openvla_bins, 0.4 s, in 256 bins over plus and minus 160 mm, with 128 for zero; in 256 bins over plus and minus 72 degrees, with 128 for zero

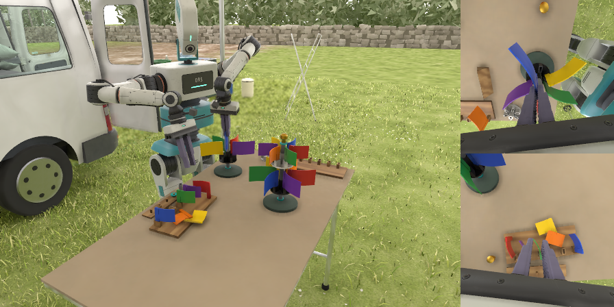R -160 39 1304, 23 95 19, -64 30 -71, 20. L -17 -99 1625, 7 82 57, -95 -12 28, 5. Base. Camera 1527, -1 -93 -38

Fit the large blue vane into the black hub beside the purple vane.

128 128 128 128 128 128 40 136 135 124 129 101 117 1 128 128 128
